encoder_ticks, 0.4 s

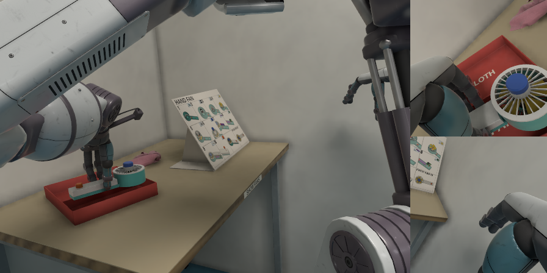R joints -4 32 24 134 43 -60 -2, 512 -396 180, 34 5 -94, 93 15 34, 119, tips 21 -14 152, 30 130 154, 6 130 154. L joints -20 54 18 129 23 -67 55, 441 506 78, 1 0 -100, -89 -46 -1, 32, tips 22 -31 153, 29 -84 155, 6 -84 154. Torso joints 524. Base. Camera -432 378 358, 96 -20 -21, -22 -97 -8
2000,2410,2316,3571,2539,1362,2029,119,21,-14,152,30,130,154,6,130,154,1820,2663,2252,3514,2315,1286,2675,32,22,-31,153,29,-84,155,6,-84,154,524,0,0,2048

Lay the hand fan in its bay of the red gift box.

2000,2410,2316,3570,2538,1362,2028,119,21,-14,152,30,130,154,6,130,155,1827,2660,2245,3508,2310,1284,2678,17,23,-49,148,29,-70,152,6,-77,152,524,0,0,2048
